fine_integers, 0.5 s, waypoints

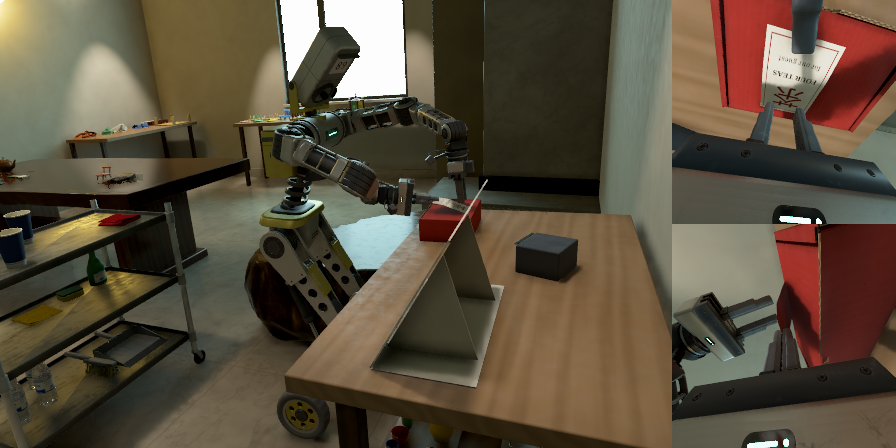R 463 -44 106, 97 20 -15, -15 1 -99, 0. L 548 -46 118, 10 -1 -99, 5 100 0, 28. Base. Camera 736 -1606 537, -35 89 -30, 94 34 -8
46285,-4372,10644,-13913,11759,-9692,8,54778,-4600,11759,707,30367,-83,2817,0,0,0

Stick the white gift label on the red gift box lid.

45928,-4389,9361,-13917,11763,-9686,1,54804,-4568,8100,689,30348,-83,2817,5,4,1
